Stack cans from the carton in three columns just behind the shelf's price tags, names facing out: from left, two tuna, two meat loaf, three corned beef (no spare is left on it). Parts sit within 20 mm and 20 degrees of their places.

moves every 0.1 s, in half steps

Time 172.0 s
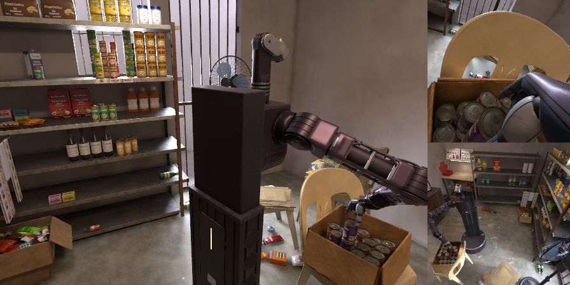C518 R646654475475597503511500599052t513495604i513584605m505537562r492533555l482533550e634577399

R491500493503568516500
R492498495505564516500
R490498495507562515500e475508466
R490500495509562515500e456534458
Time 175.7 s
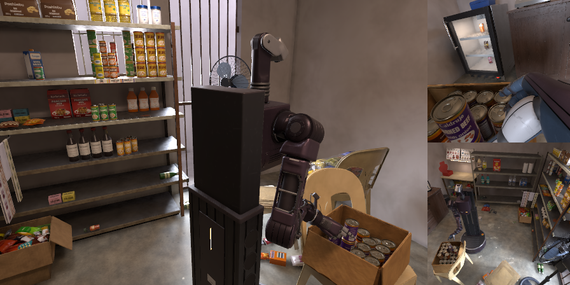C518 R632663467568562539550500413060t513493604i516586605m504544587r492533555l482533550e555623415

Ri505503499m501546527
Rm501534511
Rm501521501
Rm500509499
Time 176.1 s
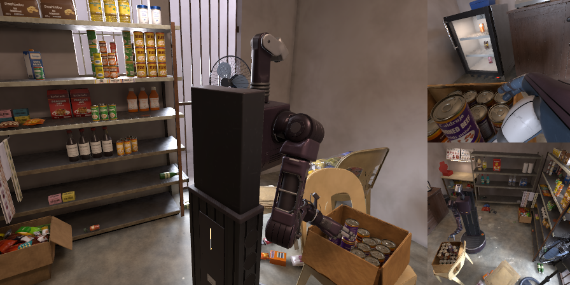C518 R632663467568562539550500413081t513489603i520589604m505587606r492533555l482533550e555623415

R500500504t500503501i500497501m500501499
R519508514t500506502i500494502
R543516530t500502501i500497501m500499500
R560520541t500507502i500496501m500496500
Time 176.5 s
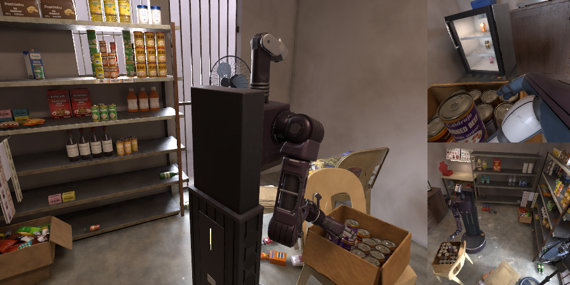C518 R635664469568562539550500413080t513493604i520584606m505587605r492533555l482533550e557624418

R560518543t500499500i500501500m500499500
R555512535t500499500
R547508530t500500499i500498500m500497500
R530504519t500504500i500497500m500495500e532504519
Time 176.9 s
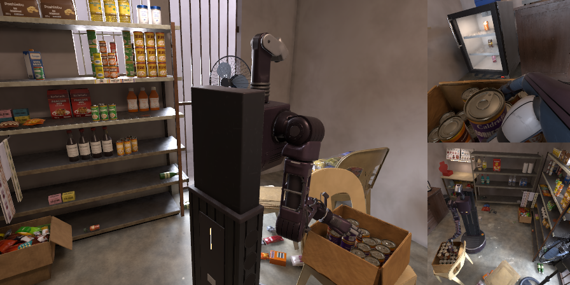C518 R647667476568562539550500413076t513495605i520583606m505584605r492533555l482533550e566627426

R513502511
Rt500504500i500497499m500495500
Rt500504500m500495500
Rt500504500i500496500m500495500
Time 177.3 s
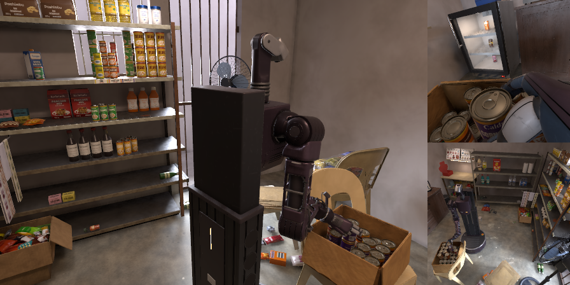C518 R648667477568562539550500413066t513500605i520579605m505578605r492533555l482533550e568627427

Rt500504500i500495500m500495500
Rt500504500i500494500m500495500
Rt500504500m500495500
Rt500504500i500495500m500495500
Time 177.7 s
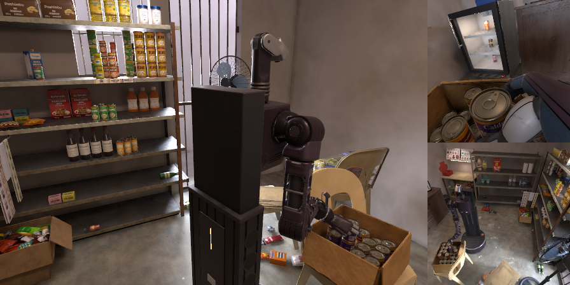C518 R648667477568562539550500413056t513504605i520573605m505572605r492533555l482533550e568627427

Rt500504500i500495500m500495500
Rt500504500i500495500m500500499
Rt500504500i500495500m500501500
Rt500499500i500495500
Rt500508500m500495500
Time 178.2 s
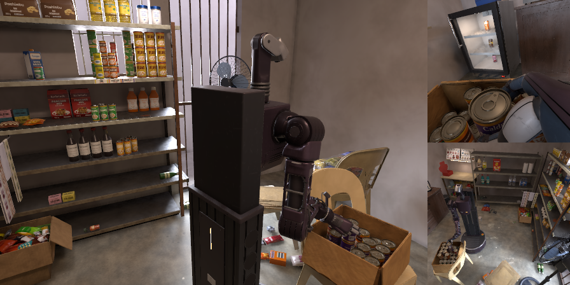C518 R648667477568562539550500413050t513507605i520568605m505571605r492533555l482533550e568627427

Rt501520497i499491499m500489498r500500498l500500498
R500498502t502532493i499486498m500484496l501500498
R500478502t502530493m500486496r500500497
R500452502t502531493i499483497m500483496l501500498
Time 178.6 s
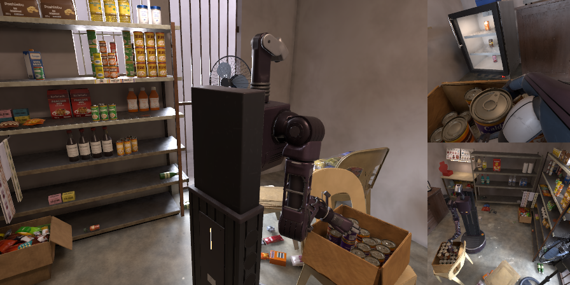C518 R648666477568562539550500413045t513510605i520568605m505569605r492533553l483533548e568627427

R499416506500496500500r500500498
R501388514498490500500r500500498l500500498
R507374538500474500500e500500504
R514372563500454498500t504531492r500500498l500500498e528502504
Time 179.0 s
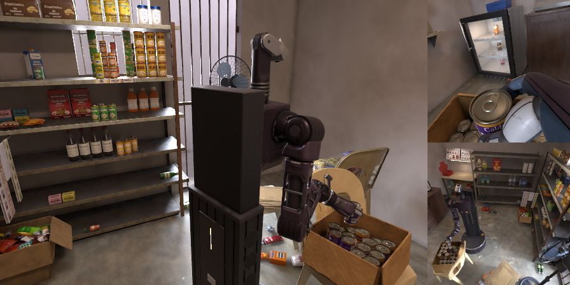C518 R649645481563563546559501419045t512510605i520567605m506568605r492533551l483533546e567627426

R517378585500440498500e560500501
R520380591500434498500r500500498l500501498e595496502
R520382593500434500500e613488510
R520382595500432500500e609486533
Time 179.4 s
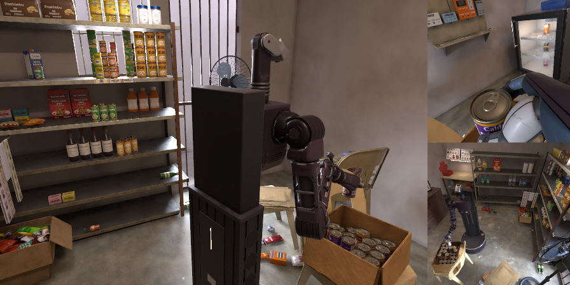C518 R652622499539563567586500450045t513510605i520567605m506568605r492533549l482533544e582626427

R520382595500432500500r499501499l500501499e611476549
R520378597502432500500e623462554
R520378597502432500500e645440546
R520380597500434500500e657414532
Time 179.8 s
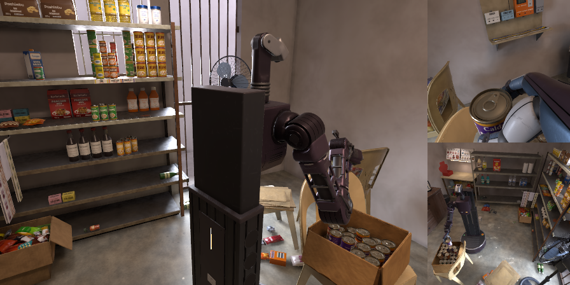C518 R655603515511562577599500486045t513510605i520567605m506568605r491534548l482534543e604620436

R518374591500436498500r500501499l500501500e665384522
R511368581500444500500e654362513
R502360564500456502500e633350510
R492354549500466502500e608344513
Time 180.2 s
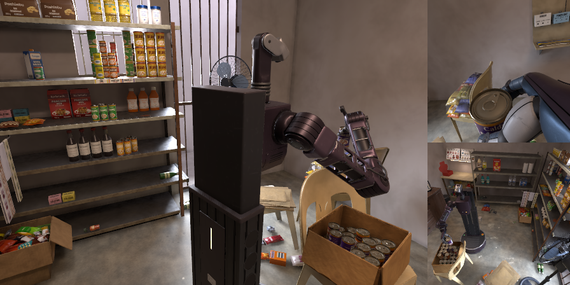C518 R656576532480563575597500526045t513510605i520567605m506568605r492535547l482535543e633596440

R483352532502478502500e583344509
R474348520502488502500e563346509
R466348507502498502500e547344504
R462346497500504500500e532336499
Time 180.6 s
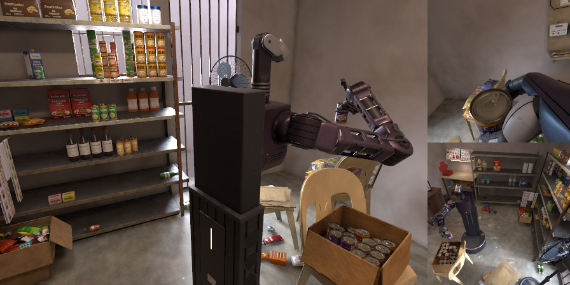C518 R652552535474562574594500533045t513510605i520567605m506568605r492535547l482535543e646567442

R457348492500508500500
R457352490500510500500e499340494
R459366494500508502500e487350491
R467386493500508500500e481372488
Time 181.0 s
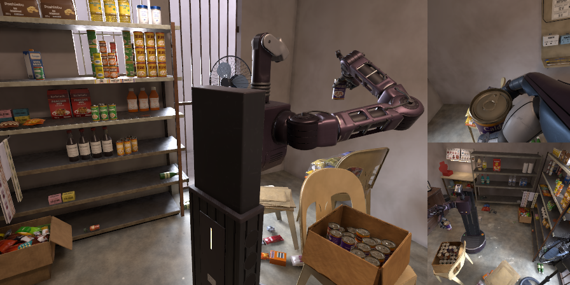C518 R644522534478563575596500528045t513510605i520567605m506568605r492535547l482535543e647537441

R477426494e484426495
R488464497
hold
hold
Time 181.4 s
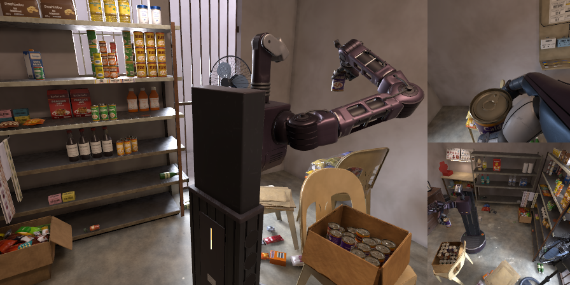C518 R642515533479563575596500526045t513510605i520567605m506568605r492535547l482535543e645527441

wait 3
R494498501
R494498499
hold
Rt504531492m499484496r500501500
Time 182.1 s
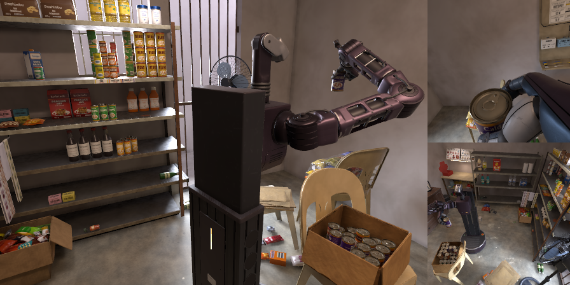C518 R642515533479563575596500526045t513510605i520567605m506568605r492535547l482535543e645527441

hold
R496498500
hold
B501503502
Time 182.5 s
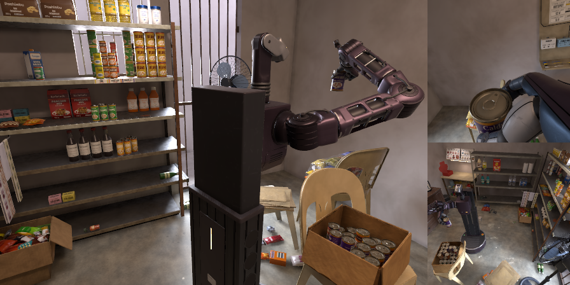C518 R642515533479563575596500526045t515510605i520567605m505568605r492536547l482535543e645527441

B502509506
B503516511
R493498507 B504522516
B505527520
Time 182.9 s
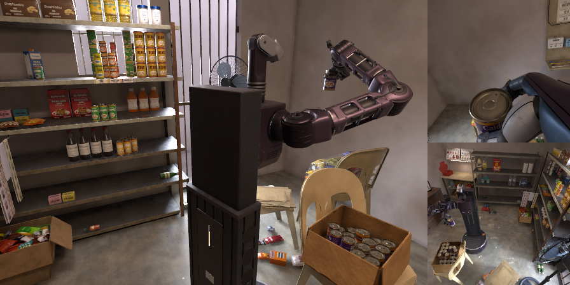C518 R635515543477563574595500530045t515510605i520567605m505568605r492536547l482535543e642527450

B507533525
B508540529
Rt501531492i498483497 B509545532
B509550536
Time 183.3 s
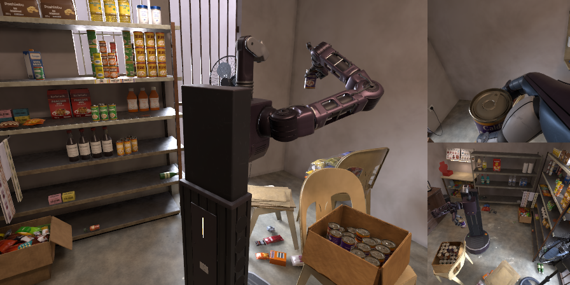C518 R620515566470563572593500538045t514510605i520567605m505568605r492536547l482535543e635527472

B510555540
B510558543
B511563546
B511567549
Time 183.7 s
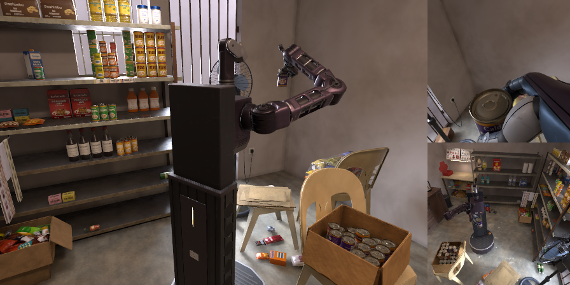C518 R597515593463562569588500547045t513510605i520567605m505568605r492536547l482535543e620527505

B512569550
B512572552
B513574554
B513575555
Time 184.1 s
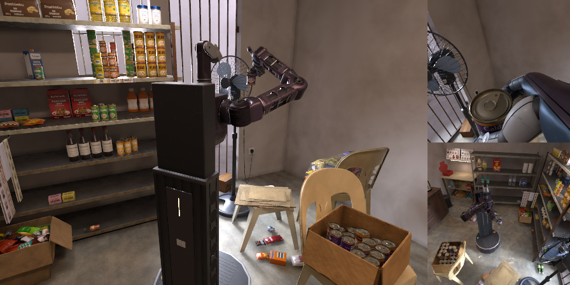C518 R555515631452563561579500561045t513510605i520567605m505568605r492536547l482535543e597527543

B513576555
B513578556
B513578556
B513578557
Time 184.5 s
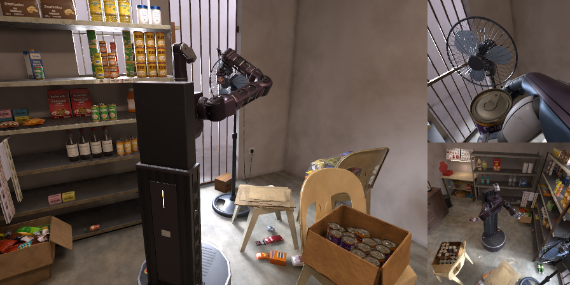C518 R510515660443563553568500573045t513510605i520567605m505568605r492536547l482535543e566527579

B512576555
B512574554
B512572553
B512571552
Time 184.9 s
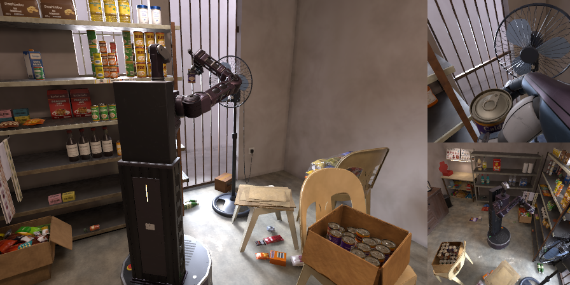C518 R463515680435563544556500583045t513510605i520567605m505568605r492536547l482535543e530527610

B511567548
B511563545
B511559543
B510554540
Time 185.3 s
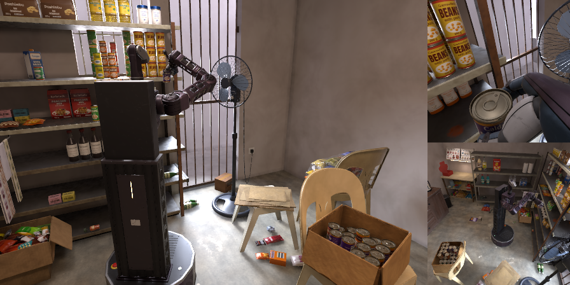C518 R421515692430563535545500589045t513510605i520567605m505568605r492536547l482535543e496527631

B509550536
B509546534
B508541530
B506534525
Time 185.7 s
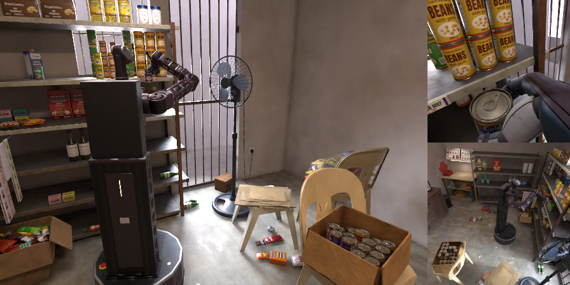C518 R391515697428563528537500593045t513510605i520567605m505568605r492536547l482535543e470527644

B505528520
B505522516
Rt501531492 B504517512
B502510508
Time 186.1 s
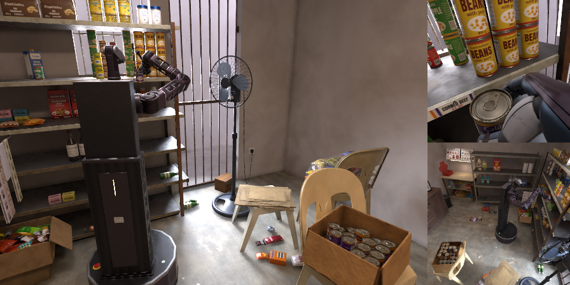C518 R378515698426563526533500594045t513510605i520567605m505568605r492536547l482535543e456527649

hold
hold
hold
hold
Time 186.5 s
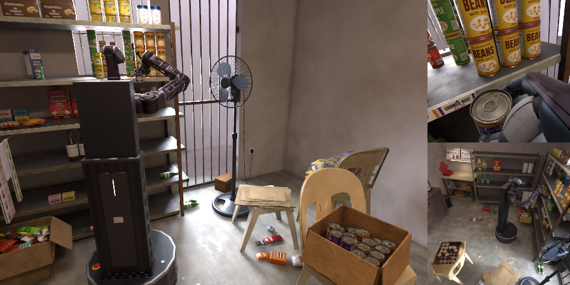C518 R377515698426562525532500595045t512509604i520566605m505568605r492536547l482535543e454527649

hold
hold
hold
hold
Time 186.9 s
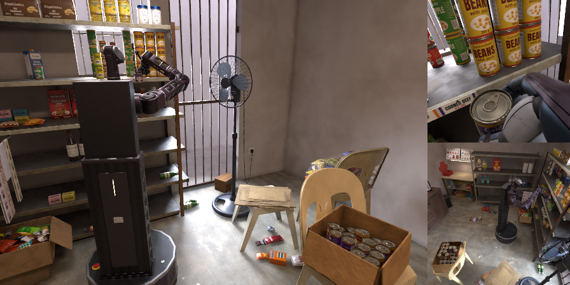C518 R376515698426563525532500595045t512509604i520566605m505568605r492536547l482535543e454527650

R482482524e482478502
R464464551e460454501
R448450573500502500500t504532492e440432499
R444450577e429430496
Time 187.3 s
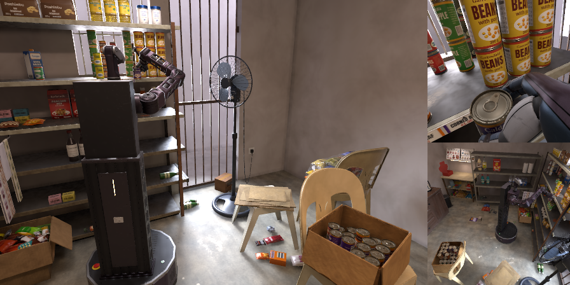C518 R371510707426563525532501595045t512509604i520566605m505568605r492536547l482535543e448520650

R442462569e424442499
R437476560502502502500e418466505
R432492550e417486511
R428498548
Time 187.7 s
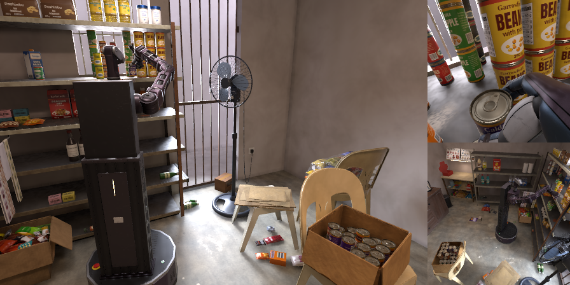C518 R359505720426562525533501594045t512509604i520566605m505568605r492536547l482535543e433513651

R426502547502502500500
R427502542
R442506531
R461512517
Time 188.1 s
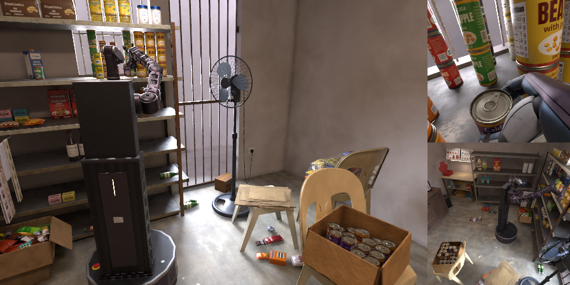C518 R347506728426563526533500594045t512509604i520566605m505568605r492536547l482535543e415513653

R483516508
R494518501t503524495i499488498m500488497
R498512498t501508499i500496499m500496499
Rt500499500i500501500m500501500
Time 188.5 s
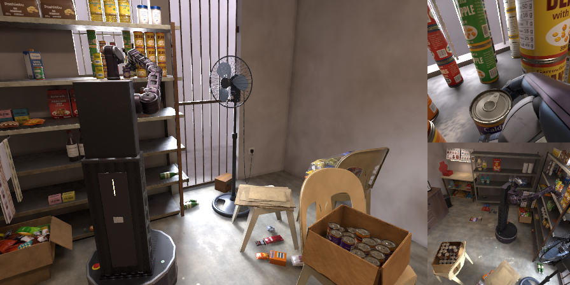C518 R346509729426562526534500594047t512508604i520567605m505568605r492536547l482535543e414515653

Rt500497500i500503500m500503500
Rt500496500i500505500m500505500
Rt500490500i500512500m500512500r500500501l500498502
Rt500493500i500509500m500507500r500498505l500499502
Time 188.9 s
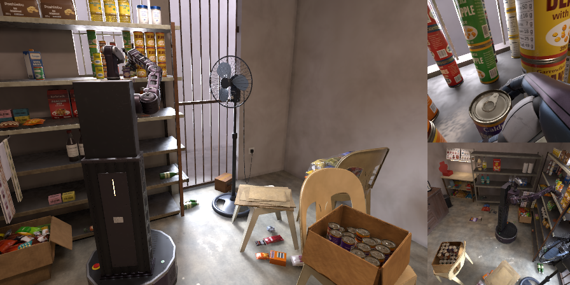C518 R346509729426562526534500594063t512501605i520576606m505577606r492536548l482534544e414515653

Rt500497500i500505500r500499504l500498504
hold
Rt500502500i500499500r500500502l500500502
R502498496t501500500i500501500m500501500l501500501
R521496488r500500502l501500501
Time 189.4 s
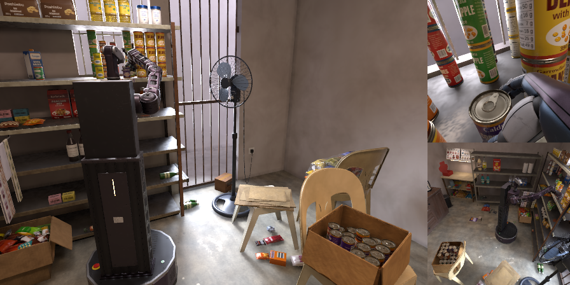C518 R346509729426562526534500594065t512500604i520578605m505578605r492534553l482533547e414515653

R545494482i500501500r500500502l500500501
R562492477l500500501
R566492472t500497500i500503500m500503500r500500502l500500501
R567490464l500500501e581496489
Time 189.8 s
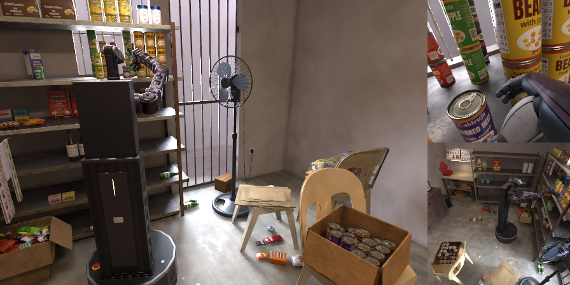C518 R356508726426562527534500594068t513499604i520580605m505579605r492534555l482533549e426515653

R566490454i500502500e585494483
R573486439l500500501
R578486427
R574486427
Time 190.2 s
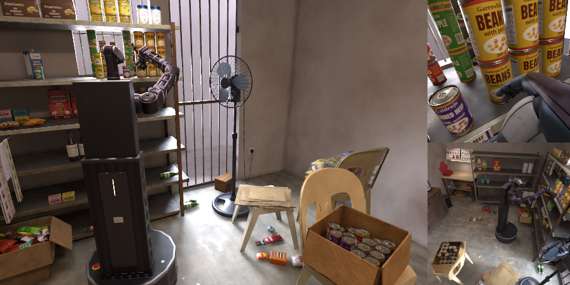C518 R370506715426562527534500594072t513497604i520582605m505582605r492534555l482533550e443514649

R561490438e573496466
R535494461e544492474
hold
hold
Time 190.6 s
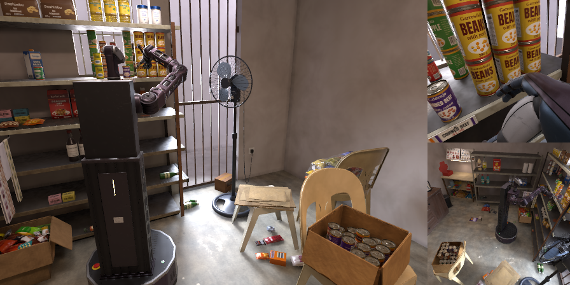C518 R378505707426562527534500594072t513497604i520582605m505582605r492534556l482533550e453514644

hold
hold
hold
hold
Rt500499500i499501500m500495499
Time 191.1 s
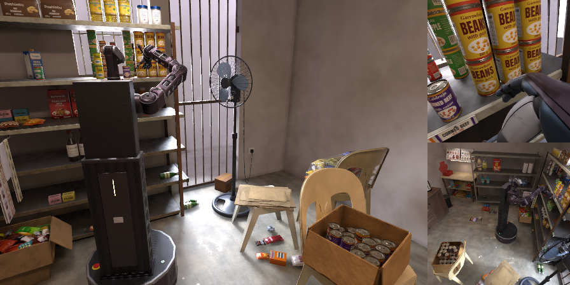C518 R378505707426562526534500594072t513497604i520582605m505582605r492534556l482533550e453514644

Rt500497500i497503500m499477493
Rt500495499i495506499m499460476
Rt500494499i494506499m500463462
hold
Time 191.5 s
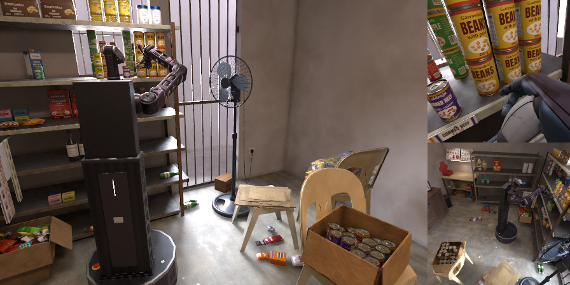C518 R378505707426562526534500594061t513492604i515588604m504543583r492534556l482533550e453514644

Rm501494481
Rm501498494
Rm500500496
R499498494t500505501i500495501m500500498
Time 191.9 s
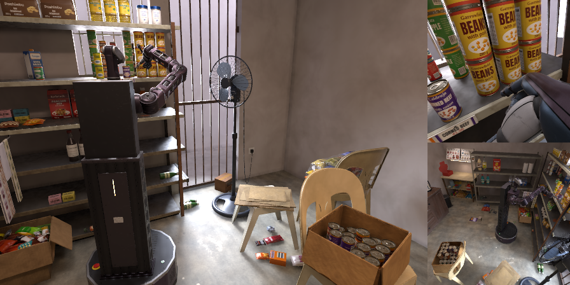C518 R378505707426562526534500594060t513490603i513588604m505536564r492534556l482533550e453514644

R506498479t500511501i500488501
R513498467t500513501i500489501e527494482
R511500469t500508502i500495501m500500499r500500499e525494482
Rt500503500i500501499m501500500r500499500
